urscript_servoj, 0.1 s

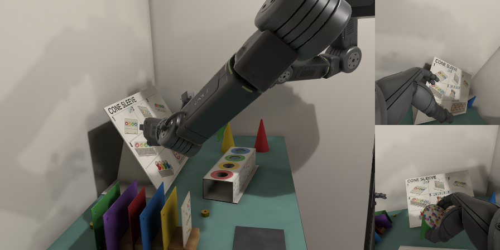R joints -10 28 -47 120 -22 -37 97, 354 10 230, 21 74 -65, 97 -22 7, 47, tips 13 9 105, 20 70 106, 5 68 105, -8 35 48, -18 35 43. L joints 2 62 -45 85 13 36 112, 426 263 233, 13 -96 -26, -99 -13 -3, 72, tips 12 3 105, 20 -81 106, 5 -82 105, -8 -34 56, -18 -33 50. Torso joints 945. Base. Camera 45 951 440, 41 -87 -26, -91 -41 -5
servoj([-0.1827, 0.4902, -0.8185, 2.1008, -0.3808, -0.6428, 1.6991]) # right
rq_move(106) # right
set_thumb([0.013, 0.009, 0.105]) # right
set_index([0.020, 0.070, 0.106]) # right
set_middle([0.005, 0.068, 0.105]) # right
set_ring([-0.008, 0.035, 0.048]) # right
set_little([-0.018, 0.035, 0.043]) # right
servoj([0.0294, 1.0774, -0.7826, 1.4892, 0.2251, 0.6283, 1.9549]) # left
rq_move(28) # left
set_thumb([0.012, 0.003, 0.105]) # left
set_index([0.020, -0.081, 0.106]) # left
set_middle([0.005, -0.082, 0.105]) # left
set_ring([-0.008, -0.034, 0.056]) # left
set_little([-0.018, -0.033, 0.050]) # left
set_torso([0.945])
set_base([0.000, 0.000, 0.0000])

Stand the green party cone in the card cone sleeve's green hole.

servoj([-0.1628, 0.4666, -0.8815, 2.1704, -0.4207, -0.8917, 1.5728]) # right
rq_move(153) # right
set_thumb([0.014, 0.022, 0.104]) # right
set_index([0.019, 0.065, 0.105]) # right
set_middle([0.005, 0.062, 0.104]) # right
servoj([0.0258, 1.1416, -0.7743, 1.5112, 0.2070, 0.5820, 1.9317]) # left
set_thumb([0.012, 0.003, 0.104]) # left
set_middle([0.005, -0.082, 0.106]) # left
set_ring([-0.008, -0.034, 0.055]) # left
